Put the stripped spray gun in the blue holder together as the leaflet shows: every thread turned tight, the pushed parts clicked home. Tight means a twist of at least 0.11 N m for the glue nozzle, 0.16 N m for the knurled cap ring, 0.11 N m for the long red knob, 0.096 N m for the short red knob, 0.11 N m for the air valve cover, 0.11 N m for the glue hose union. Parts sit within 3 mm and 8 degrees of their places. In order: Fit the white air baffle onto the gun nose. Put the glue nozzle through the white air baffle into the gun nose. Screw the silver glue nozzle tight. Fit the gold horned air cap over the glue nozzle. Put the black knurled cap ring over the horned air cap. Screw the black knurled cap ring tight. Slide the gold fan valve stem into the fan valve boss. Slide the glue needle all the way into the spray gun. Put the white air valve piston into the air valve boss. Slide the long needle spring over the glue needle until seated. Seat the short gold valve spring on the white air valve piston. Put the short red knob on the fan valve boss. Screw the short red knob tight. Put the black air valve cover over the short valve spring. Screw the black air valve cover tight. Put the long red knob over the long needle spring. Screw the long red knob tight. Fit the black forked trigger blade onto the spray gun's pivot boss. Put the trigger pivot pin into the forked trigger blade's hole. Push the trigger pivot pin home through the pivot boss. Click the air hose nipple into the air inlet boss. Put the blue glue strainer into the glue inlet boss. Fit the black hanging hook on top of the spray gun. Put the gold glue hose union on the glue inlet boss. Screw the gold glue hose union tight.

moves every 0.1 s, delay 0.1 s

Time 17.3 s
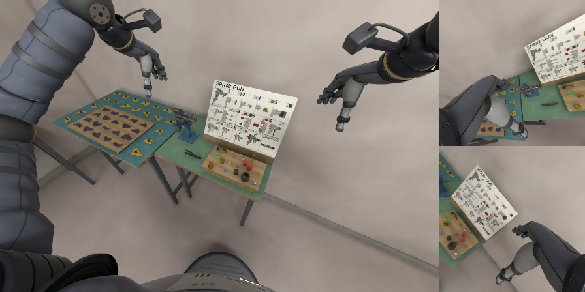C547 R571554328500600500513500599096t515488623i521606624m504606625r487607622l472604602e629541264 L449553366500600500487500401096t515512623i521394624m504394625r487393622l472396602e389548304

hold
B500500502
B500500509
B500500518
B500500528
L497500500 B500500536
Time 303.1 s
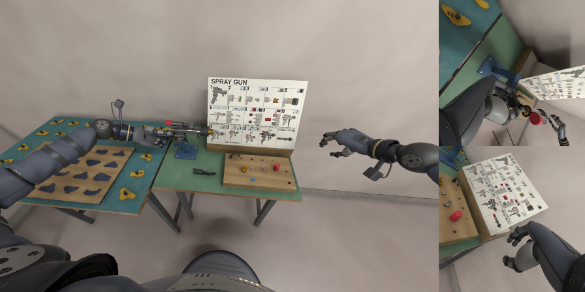C547 R604605341504591541449467580030t515524625i524569626m506569625r490540566l478539559e637557227 L452600357600499491494419442015t515468623i524439625m506438624r491460564l479460558e370577271

L499500499549500496500r500500497l500500498
L499500500550500495500t499483495l500500498
L499500501551499495500t499484495i498512496r499500497l501499498
L498500500554499495500
L498501500556499494500i498510496r500499497l500499498e565570498
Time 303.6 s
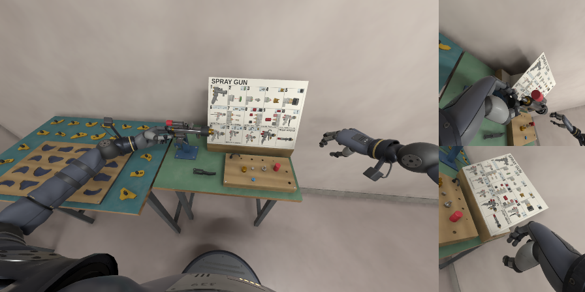C547 R605605341504591541449467579030t515524625i524569626m506569625r490540566l478539559e638557228 L452600357599501489490497401014t516468624i524439625m506438625r490460560l479460554e384606260

L498501500556499494500t500487496i498508497m500506498r500499497l500500498
L498501500540499495500m500505498l500500498
L499501500517499497500t500486495i498509497m500506497r500499498l500499498
Lt500483495i498510497m500507497
L498500500500500500500r500498499
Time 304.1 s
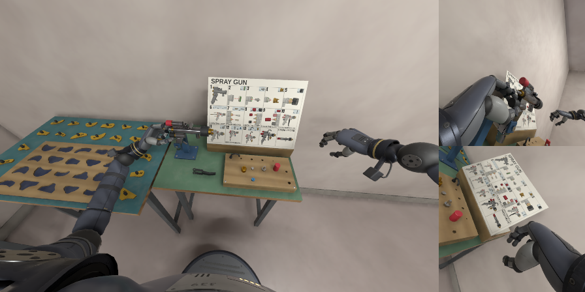C547 R604605341504591541449467579030t515524625i524569626m506569625r490540566l478539559e638557227 L452601357600499491493561421015t516468624i524438625m506438625r490459556l478459551e404621265

Lt500485495
Lt500494498i499505499m500503499r499500500
Lt500501500i500499500m500499500r500501500
Lt500502500i500498500m500498500
Lt500503500i500497500m500497500
Lt500503500i500497500m500497500
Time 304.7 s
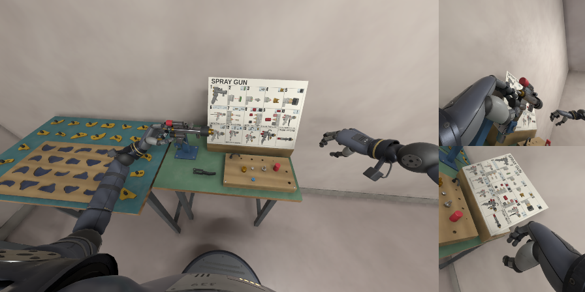C547 R604605341504591541449467579030t515524625i524569626m506569625r490540566l478539559e638557228 L452601357600499491493561421019t516470624i524436626m506436625r490458556l478458551e404620265

hold
Lt500502500i500498500m500498500r500501504l500500503
Lt500502500r500501503l500501503
Lm500499500r500501507l501502506
L500500500499500500500l500501503
L500500500483500502500r500500503
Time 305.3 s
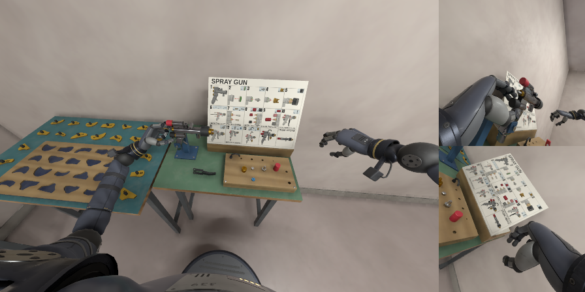C547 R604605341504591541449467579030t515524625i524569626m506569625r490540566l478539559e638557228 L452601357600499491493561421026t515473624i524433626m506433625r491459560l478460554e404620265

L500499500460500504500r500500502l500500502e453472481
L500499499447500505500r500500502
L500499498445500504500i500502499r500500503l501501503
L501500500446500504500t500496500i500506499m500505500e445422513
L501500501448500505500
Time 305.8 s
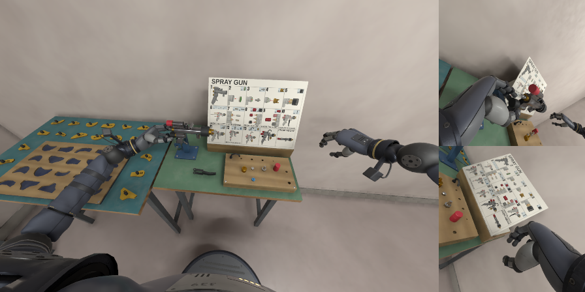C547 R605605341504591541449467579030t515524625i524569626m506569625r490540566l478539559e638557228 L452600357599499490490485402025t515474624i524434625m506432625r491460566l479461559e375593263

L498500501450500505500i500504500m500505500
L497499500450500505500t499497500i500499500m500505500
L498500500457499505500t500502500m500505500
L499500500492499502500t500498500i499502500m500502499
L500500500529500497500t501490497i499506499m500504497r499500498l500500498
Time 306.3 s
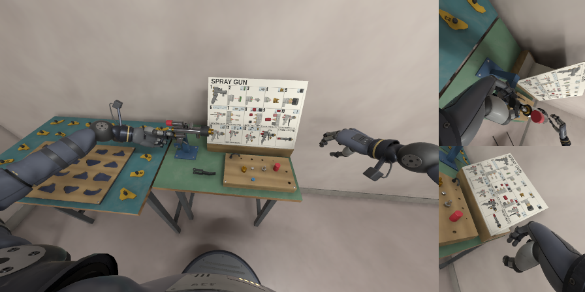C547 R604605341504591541449467580030t515524625i524569626m506569625r490540566l478539559e638557228 L452600357600500491495417444018t515471624i524436625m506438626r491460566l479461559e370575273

L500499499546501496500t502485496i499508498m500506497r500500497
L500499499548500496500t501485496i499508498m500507497l501500497
L500500500549500495500t500485495i498509497m500508496r500500497
L500500500552499495500t500484495i498510497m499509496r500500497l501499497
L499500500554499494500t500490497i499506498m500506498r500500499l500500499
